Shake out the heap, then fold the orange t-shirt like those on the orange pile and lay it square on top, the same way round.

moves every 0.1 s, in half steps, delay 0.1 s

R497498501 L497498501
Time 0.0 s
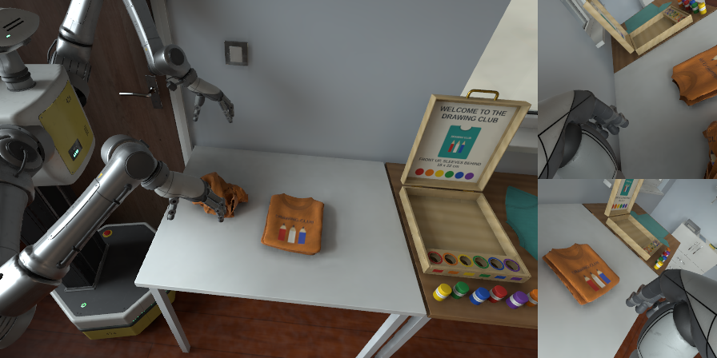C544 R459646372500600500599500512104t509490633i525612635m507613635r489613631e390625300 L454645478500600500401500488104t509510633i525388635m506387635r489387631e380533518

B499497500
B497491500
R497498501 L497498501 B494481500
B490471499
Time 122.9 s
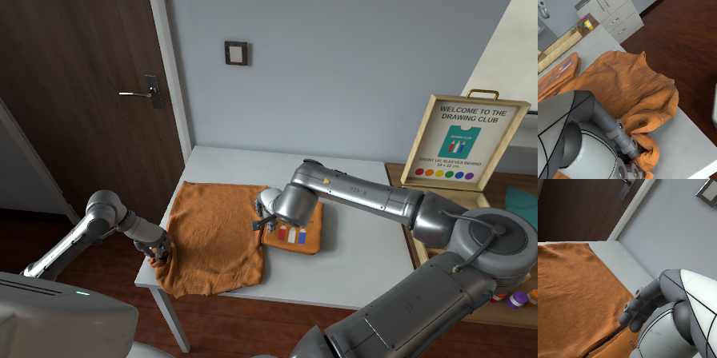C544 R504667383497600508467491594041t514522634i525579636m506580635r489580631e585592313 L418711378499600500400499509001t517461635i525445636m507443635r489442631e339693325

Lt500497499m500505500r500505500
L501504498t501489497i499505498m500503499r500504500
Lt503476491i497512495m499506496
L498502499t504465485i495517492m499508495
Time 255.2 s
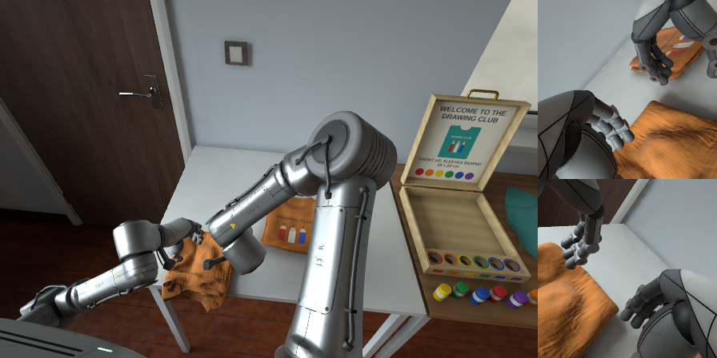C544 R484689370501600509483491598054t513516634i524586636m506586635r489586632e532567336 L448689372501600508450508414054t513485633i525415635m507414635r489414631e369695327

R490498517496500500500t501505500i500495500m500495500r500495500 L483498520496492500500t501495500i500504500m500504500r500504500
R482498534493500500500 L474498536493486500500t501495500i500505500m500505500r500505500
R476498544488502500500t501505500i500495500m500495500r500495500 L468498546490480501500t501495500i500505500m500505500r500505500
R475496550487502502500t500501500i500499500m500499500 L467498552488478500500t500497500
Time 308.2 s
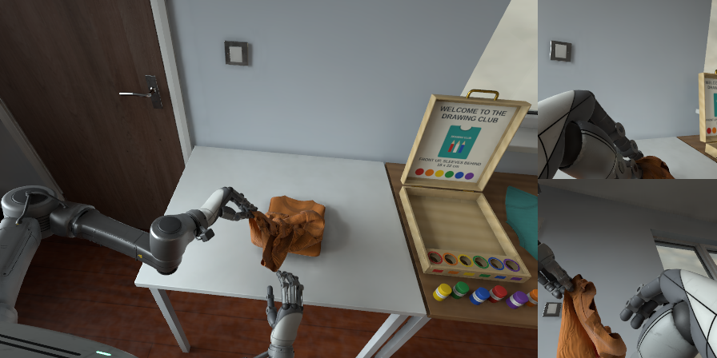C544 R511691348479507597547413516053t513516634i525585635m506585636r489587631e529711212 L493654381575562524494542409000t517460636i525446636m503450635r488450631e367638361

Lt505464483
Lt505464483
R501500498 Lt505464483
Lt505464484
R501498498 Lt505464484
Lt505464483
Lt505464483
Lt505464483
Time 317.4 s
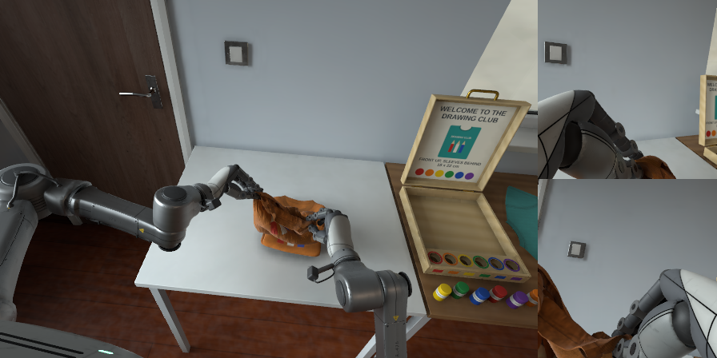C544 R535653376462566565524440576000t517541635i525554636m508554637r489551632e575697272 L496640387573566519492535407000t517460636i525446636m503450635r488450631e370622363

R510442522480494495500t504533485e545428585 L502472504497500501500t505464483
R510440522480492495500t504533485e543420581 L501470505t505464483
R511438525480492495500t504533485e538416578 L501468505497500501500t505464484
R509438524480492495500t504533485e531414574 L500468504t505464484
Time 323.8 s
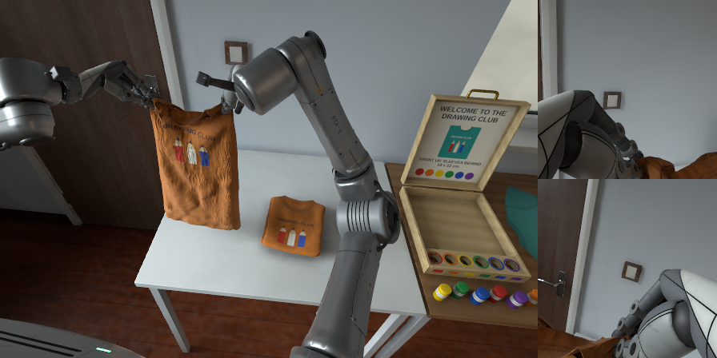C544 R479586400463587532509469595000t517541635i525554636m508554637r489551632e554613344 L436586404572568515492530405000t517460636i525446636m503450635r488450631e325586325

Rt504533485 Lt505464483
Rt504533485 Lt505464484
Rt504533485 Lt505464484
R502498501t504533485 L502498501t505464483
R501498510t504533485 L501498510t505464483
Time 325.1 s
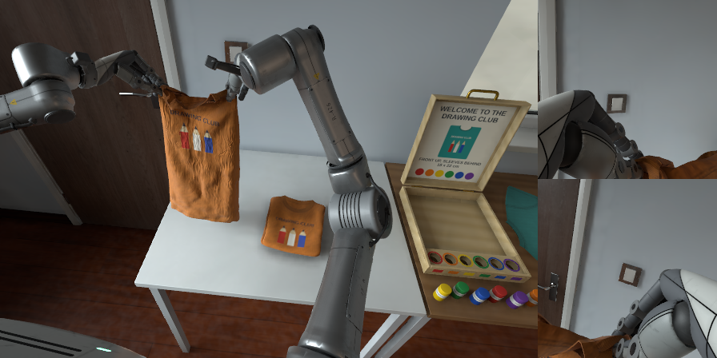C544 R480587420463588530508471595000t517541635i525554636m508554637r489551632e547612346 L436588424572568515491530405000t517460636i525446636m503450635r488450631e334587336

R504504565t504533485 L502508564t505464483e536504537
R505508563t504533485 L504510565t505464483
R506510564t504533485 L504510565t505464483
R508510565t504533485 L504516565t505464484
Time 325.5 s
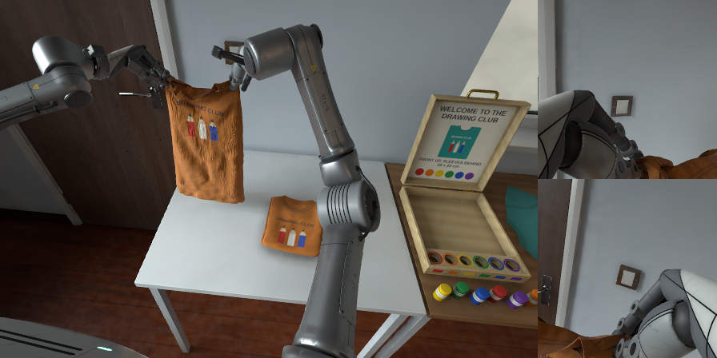C544 R480589433463588530508471595000t517541635i525554636m508554637r489551632e543610347 L436590437572568515491530405000t517460636i525446636m503450635r488450631e340588341

R506514564502500501500t504533485 L504518565t505464484
R506520561t504533485e463498508 L506522561503498499500t505464483
R506526557t504533485e463502508 L506528557t505464483
R506536550504500500500t504533485 L506536552504498500500t505464483
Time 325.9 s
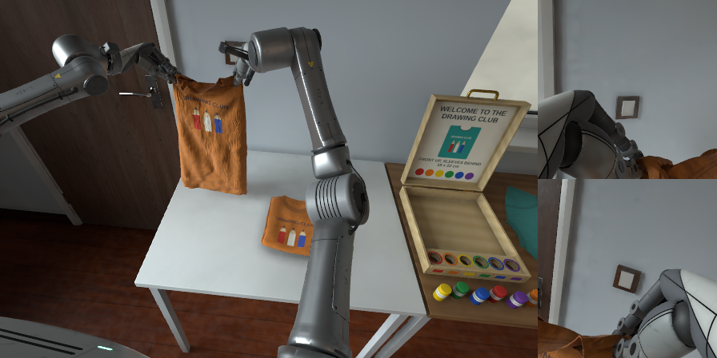C544 R481592447462588530508471595000t517541635i525554636m508554637r489551632e537608349 L437594451572568515491530405000t517460636i525446636m503450635r488450631e348591348

R507546543t504533485 L506546545t505464484
R507556536t504533485 L507552536503500502500t505464484
R503556518503502502500t504533485 L504552516t505464483e514528515
R499548481t504533485 L500546484504502500500t505464483e484520495
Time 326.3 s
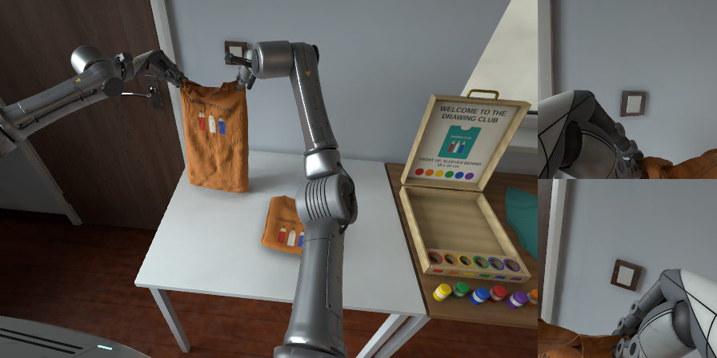C544 R482602457462587531508470595000t517541635i525554636m508554637r489551632e533611350 L438604461572568516491532406000t517460636i525446636m503450635r488450631e354597354

R497538450504500500500t504533485 L498538452507502500500t505464483
R498530432504500500500t504533485 L495532434507502500500t505464484
R497528431503498502500t504533485e538562487 L497528431506502501500t505464484
R498534436t504533485e532562484 L499534434504504500500t505464483
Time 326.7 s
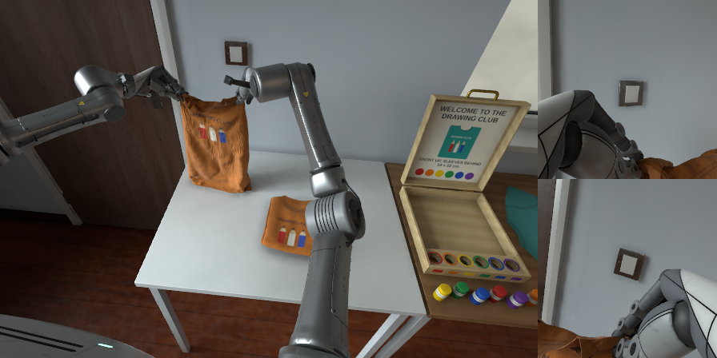C544 R481612449462586535509466594000t517541635i525554636m508554637r489551632e543626348 L437613453572567519490536407000t517460636i525446636m503450635r488450631e343602349

R496538440501498503500t504533485 L499538439504504500500t505464483
R496538440502500501500t504533485 L498538441t505464483
R497538438t504533485 L497538438503504499500t505464484
R498538436500498500500t504533485 L498538436503504499500t505464484
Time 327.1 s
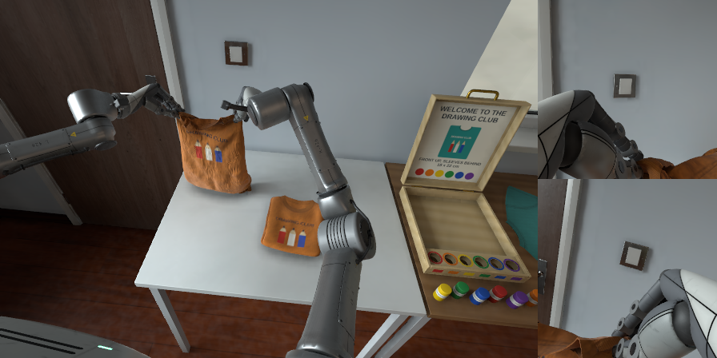C544 R480620437462585536509464593000t517541635i525554636m508554637r489551632e550637344 L436621441571567520488539409000t517460636i525446636m503450635r488450631e335611343

R499538439502498501500t504533485e524548479 L498540441504504500500t505464483
R498540441t504533485e519550479 L498542443504502500500t505464483
R498540441t504533485e520546477 L497542442504502500500t505464483
R498540441500500500500t504533485e521544475 L497542442504504500500t505464484
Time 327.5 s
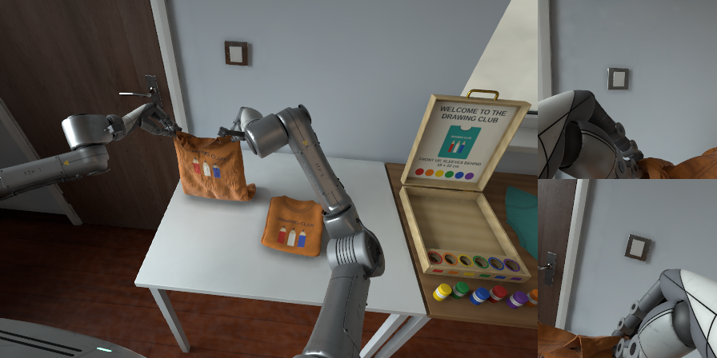C544 R479627426461584538509463592000t517541635i525554636m508554637r489551632e554645340 L435628431572567521487542410000t517460636i525446636m503450635r488450631e330619339

R498540441502498501500t504533485 L498542441504504500500t505464484
R497542442502498501500t504533485 L498542443504504500500t505464483
R497544442502500501500t504533485 L498542443504504500500t505464483
R497544442502500501500t504533485 L497542445504504500500t505464483
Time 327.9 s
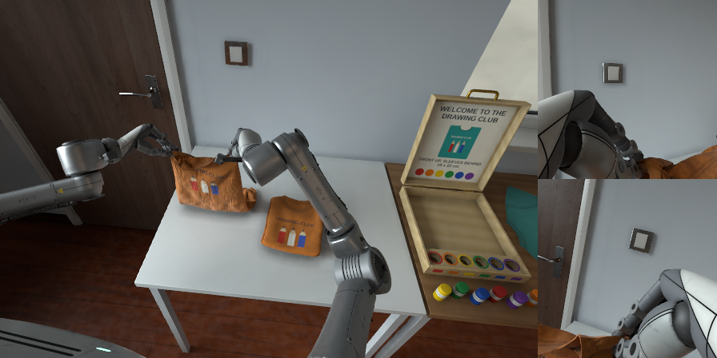C544 R479636415460583539509461592000t517541635i525554636m508554637r489551632e559653334 L434637419572566522485545412000t517460636i525446636m503450635r488450631e324629333

R497544445502498501500t504533485e516544470 L497544445504504500500t505464484
R497544445502498501500t504533485e511546469 L497544445504504500500t505464484
R497546445502500501500t504533485e512544468 L497546445504504500500t505464483
R497546445503500499500t504533485e513542466 L498546448504504500500t505464483
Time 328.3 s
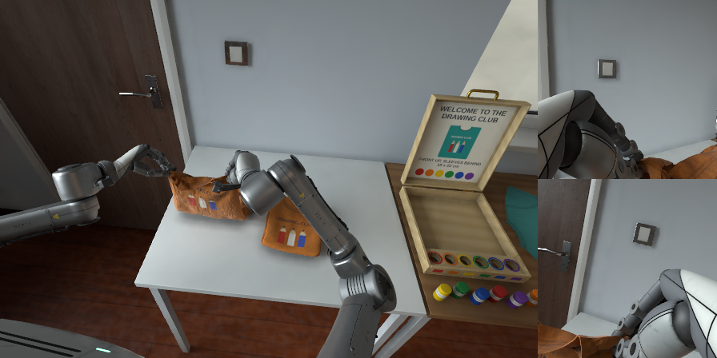C544 R477645404460582540509460591000t517541635i525554636m508554637r489551632e562662328 L433646408572566523483548414000t517460636i525446636m503450635r488450631e320639325

R497546445t504533485e511542465 L498546448504504500500t505464483
R496548447502498501500t504533485 L498548448504502500500t505464484
R496548447502498501500t504533485 L498548448504502500500t505464484
R498550448502500501500t504533485 L498548448506504501500t505464483
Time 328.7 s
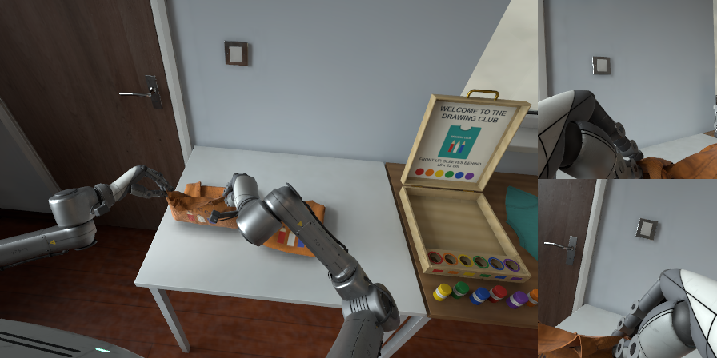C544 R477655393459581542508458590000t517541635i525554636m508554637r489551632e565671321 L432656398572565524482551416000t517460636i525446636m503450635r488450631e318649317

R497550450504500500500t504533485 L497548450506504501500t505464483e495546458
R497550450t504533485 L499550451506504501500t505464483e497548454
R497550450502500501500t504533485 L498550452507504500500t505464484e501552452
R499552451502500501500t504533485 L498550452507504500500t505464484e504554446
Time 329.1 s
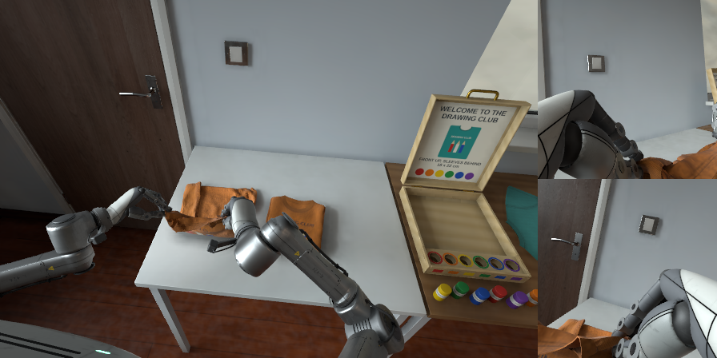C544 R476667381459580544509455589000t517541635i525554636m508554637r489551632e568682309 L431668386572564525479555419000t517460636i525446636m503450635r488450631e317663305

R496548456502498501500t504533485e491556441 L498546457504504500500t505464484e505548452
R495530469t504533485e453584433 L498530471t505464483e506532466
R495518481502498501500t504533485e409610421 L499520481502502501500t505464483e504518481
R490510485504498500500t504533485e338634400 L501514487t505464483e503514488
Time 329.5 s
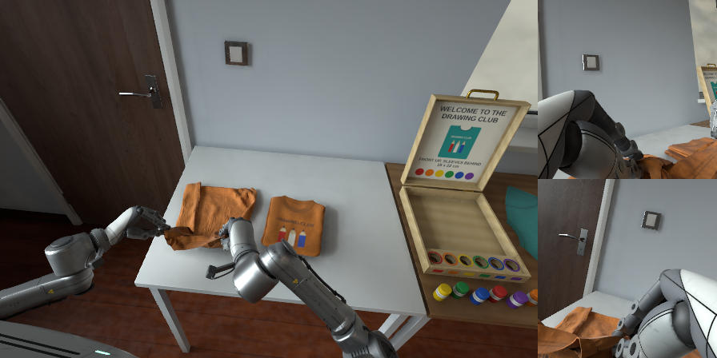C544 R475675374458579544508454589000t517541635i525554636m508554637r489551632e564692300 L430676379573563526478557421000t517460636i525446636m503450635r488450631e317670297

R496512486t504533485e280632380 L501514487502502501500t505464484e503514488
R508518486500502500500t504533485e283592384 L499512486503502499500t505464484e504512486
R511520485t504533485e360544418 L499512486t505464483
R505520484t504533485e428520444 L500518484502500501500t505464483
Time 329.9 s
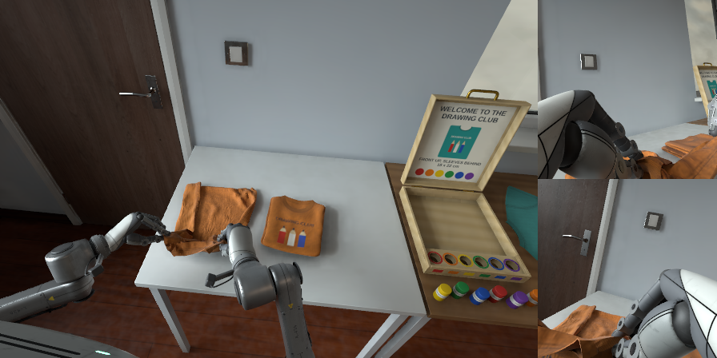C544 R474679371457579545508454588000t517541635i525554636m508554637r489551632e521717275 L430679377573563526477559422000t517460636i525446636m503450635r488450631e318673293

R502528478503502499500t504533485e464514439 L502526478503502502500t505464483
R498534471504502500500t504533485e487512435 L500532472504502500500t505464484
R497528473t504533485 L499528474504502500500t505464484
R499518481502500501500t504533485 L499520481t505464483
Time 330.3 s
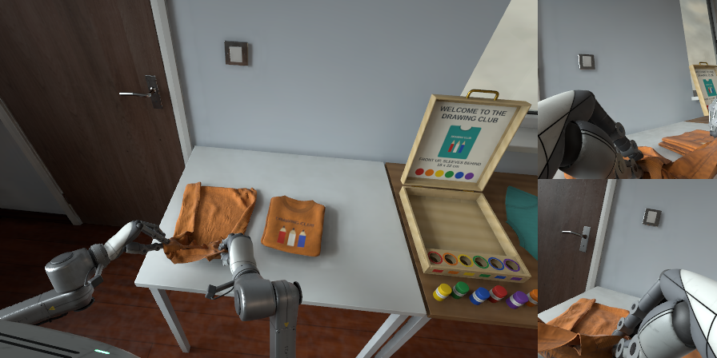C544 R474684367458578546508452588000t517541635i525554636m508554637r489551632e516719265 L430684373573563527476560424000t517460636i525446636m503450635r488450631e319677287

R501508491t504533485 Lt505464483
R502504497t504533485 L502502497t505464483
Rt504533485 Lt505464484
Rt504533485 Lt505464484
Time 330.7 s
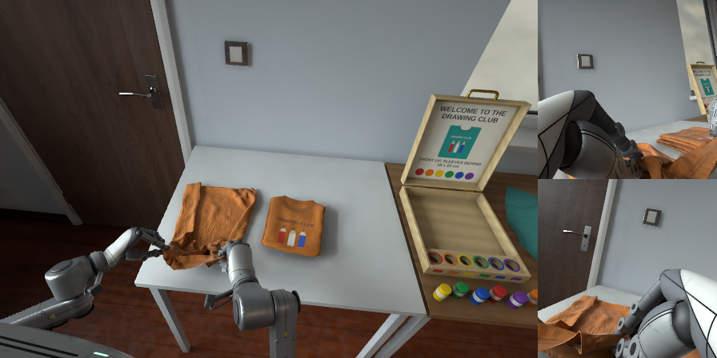C544 R474687365458578547509452587000t517541635i525554636m508554637r489551632e518720260 L430687371573563527476561424000t517460636i525446636m503450635r488450631e320680284

Rt504533485 Lt505464483
Rt504533485 Lt505464483
Rt504533485 Lt505464483
Rt504533485 Lt505464484
Rt504533485 Lt505464484
Rt504533485 Lt505464483
Rt504533485 Lt505464483
R502500497t504533485 L502500497t505464483
R501506491502500501500t504533485 L501504491503502499500t505464483
R500514484t504533485e519502476 L499512486504502500500t505464483
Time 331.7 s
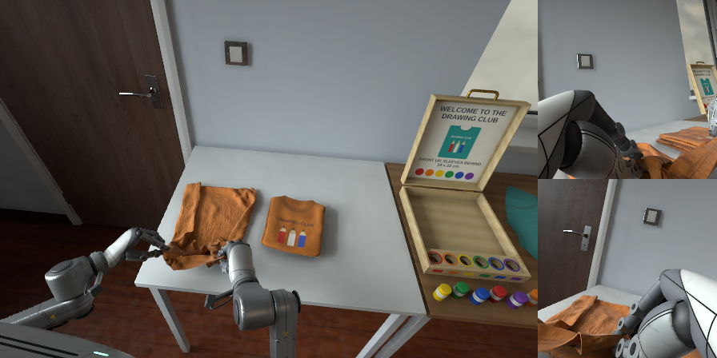C544 R474687365458577547509452587000t517541635i525554636m508554637r489551632e518720259 L430688370573562527475561425000t517460636i525446636m503450635r488450631e320680283

R501522475504498500500t504533485 L499522478506502501500t505464484
R501532470506498501500t504533485 L498532471506504501500t505464484
R500536468t504533485 L498536468509504501500t505464483
R499538467505500503500t504533485 L498536468509504501500t505464483
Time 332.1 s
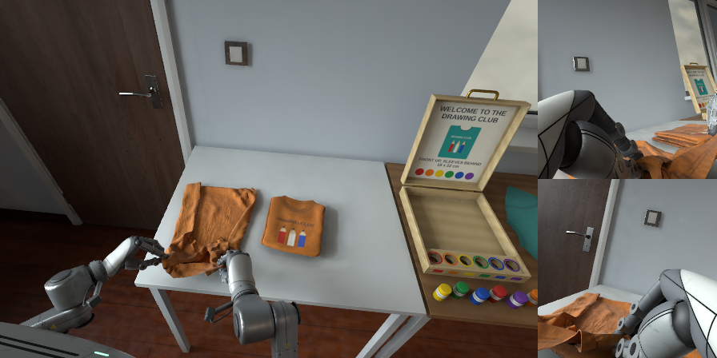C544 R474693360457576549508449586000t517541635i525554636m508554637r489551632e523720249 L429694365574561528473565429000t517460636i525446636m503450635r488450631e323685275

R499538467t504533485 L499536469508504502500t505464483
R499538469503498502500t504533485 L499536469506504501500t505464484
R501538470t504533485 L498536471t505464484
R500536472t504533485 L499536474t505464483
